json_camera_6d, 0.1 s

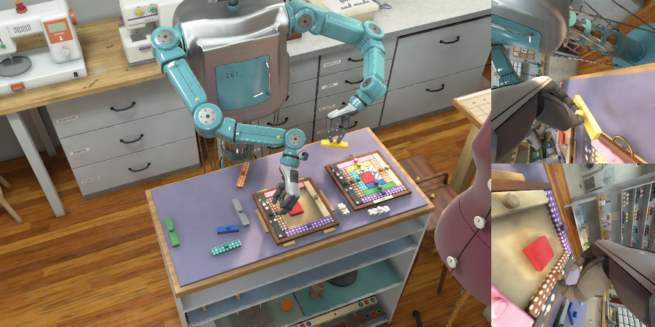R 105 139 1581, -49 73 47, 33 66 -67, 21, tips 15 22 124, 15 73 125, 7 43 70. L 321 -87 1757, -9 96 25, 97 14 -18, 3, tips 15 -34 125, 16 -60 126, 7 -45 65. Base. Camera 1293, -3 -70 -71
{"right": {"position": [0.105, 0.139, 1.581], "rotation": [0.805, 0.175, 0.567, 0.331, 0.660, -0.674], "gripper": 0.021, "thumb": [0.015, 0.022, 0.124], "index": [0.015, 0.073, 0.125], "middle": [0.007, 0.043, 0.070]}, "left": {"position": [0.321, -0.087, 1.757], "rotation": [0.211, -0.230, 0.950, 0.973, 0.137, -0.184], "gripper": 0.003, "thumb": [0.015, -0.034, 0.125], "index": [0.016, -0.060, 0.126], "middle": [0.007, -0.045, 0.065]}, "base": [0.000, 0.000, 0.000]}

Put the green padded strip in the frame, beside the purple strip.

{"right": {"position": [0.082, 0.132, 1.569], "rotation": [0.805, 0.175, 0.567, 0.330, 0.663, -0.672], "gripper": 0.022, "thumb": [0.015, 0.021, 0.124], "index": [0.015, 0.073, 0.125], "middle": [0.007, 0.044, 0.074]}, "left": {"position": [0.286, -0.059, 1.731], "rotation": [0.116, -0.240, 0.964, 0.993, 0.056, -0.106], "gripper": 0.000, "thumb": [0.016, -0.045, 0.121], "index": [0.018, -0.048, 0.122], "middle": [0.007, -0.045, 0.065]}, "base": [0.000, 0.000, 0.000]}
